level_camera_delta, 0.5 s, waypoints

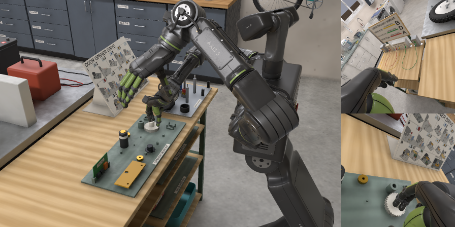R -80 849 1367, -1 100 -1, -54 1 84, 35, tips 14 22 124, 24 72 125, 6 72 125, -10 41 66, -22 39 59. L -66 432 816, 0 100 0, 95 0 30, 96, tips 15 12 123, 21 -106 124, 4 -106 125, -13 -107 122, -28 -104 102. Base. Camera 939, -1 51 86, 100 1 0

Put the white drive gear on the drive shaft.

R492484526500508500501t500500500i500500500m500500500r500500500l500500500 L500500500500500500500 B500500500
